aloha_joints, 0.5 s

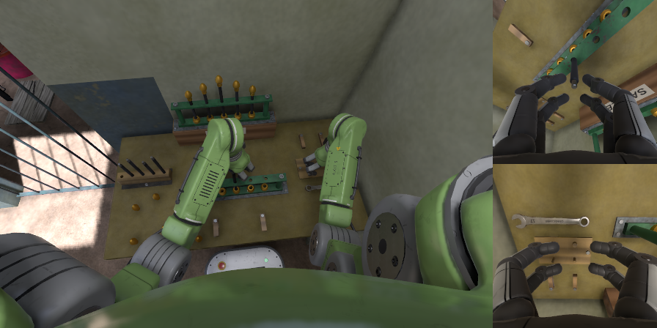R joints 20 -13 29 88 131 132 20, 406 -319 118, -1 0 -100, -3 100 0, 41, tips 19 -28 131, 18 29 131, -18 28 131, -18 -28 131. L joints -32 -22 54 79 136 128 32, 410 -17 189, 11 -10 -99, 71 71 0, 24, tips 18 19 147, 18 -21 147, -18 -17 146, -18 17 146. Torso joints 838. Base. Camera 93 -8 883, 43 -5 -90, -11 -99 0
[-0.557, -0.378, 0.936, 1.372, 2.374, 2.236, 0.550, 0.19, 0.018, 0.019, 0.147, 0.018, -0.021, 0.147, -0.018, -0.017, 0.146, -0.018, 0.017, 0.146, 0.354, -0.226, 0.508, 1.541, 2.293, 2.306, 0.342, 0.32, 0.019, -0.028, 0.131, 0.018, 0.029, 0.131, -0.018, 0.028, 0.131, -0.018, -0.028, 0.131, 0.838, 0.000, 0.000, 0.000]

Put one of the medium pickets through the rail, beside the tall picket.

[-0.392, -0.232, 0.936, 1.229, 2.387, 2.253, 0.382, 0.19, 0.018, 0.019, 0.147, 0.018, -0.020, 0.147, -0.018, -0.020, 0.146, -0.018, 0.020, 0.147, 0.353, -0.229, 0.509, 1.543, 2.292, 2.307, 0.341, 0.32, 0.019, -0.028, 0.131, 0.018, 0.029, 0.131, -0.018, 0.028, 0.131, -0.018, -0.027, 0.131, 0.838, 0.000, 0.000, 0.000]
